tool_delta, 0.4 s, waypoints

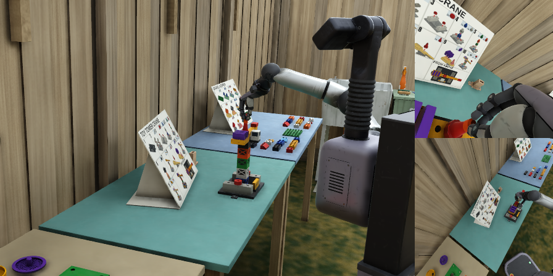R 159 362 1763, 0 100 0, -65 0 76, 4, tips 13 31 105, 20 48 105, 5 48 105, -8 34 56. Base. Camera 651, 1 25 97, 100 -4 0

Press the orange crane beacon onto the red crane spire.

R500500504500500500499t500500500i500500499m500499500r499500500
